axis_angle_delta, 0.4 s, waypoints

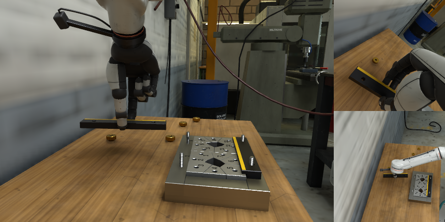R 717 49 102, 3 1 -100, 16 -99 0, 27, tips 21 42 176, 33 90 178, 8 90 178, -14 60 80, -31 59 72. Base. Camera 520 618 243, 16 -97 -20, -99 -16 1

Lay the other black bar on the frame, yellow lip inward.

position: -5.3 1.1 0.0; rotation: 0.01 0.04 -1.00 34.6; gripper: 1.2; thumb: 0.2 2.9 -0.9; index: -0.2 -1.4 -0.5; middle: 0.0 -1.4 -0.6; ring: 0.0 0.0 0.0; little: 0.1 0.0 0.1
base: 0.0 0.0 0.0
